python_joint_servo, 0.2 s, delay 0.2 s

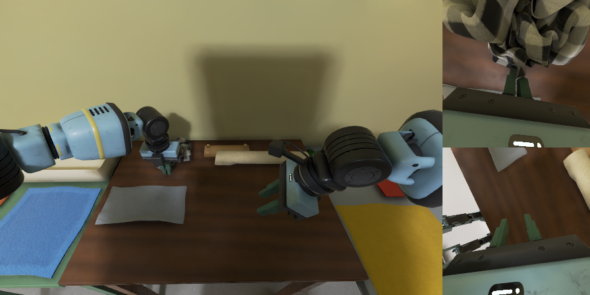R joints 122 51 -102 132 86 -52 5, 393 -100 956, 12 48 -87, 97 -24 0, 34. L joints 108 29 -100 76 87 -76 46, 581 190 833, 0 1 -100, -4 -100 -1, 5. Torso joints 425. Base. Head 0 45. Camera 185 0 1337, 71 0 -70, 0 -100 0
right.servo_j([2.124, 0.898, -1.787, 2.304, 1.506, -0.915, 0.092])
right.gripper.move(0.034)
left.servo_j([1.883, 0.511, -1.741, 1.333, 1.516, -1.335, 0.803])
left.gripper.move(0.005)
torso.move(0.425)
base.move(0.000, 0.000, 0.000)
head.move(0.000, 0.779)

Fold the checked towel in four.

right.servo_j([2.124, 0.898, -1.786, 2.302, 1.508, -0.916, 0.090])
right.gripper.move(0.064)
left.servo_j([1.884, 0.515, -1.735, 1.339, 1.520, -1.335, 0.803])
left.gripper.move(0.002)
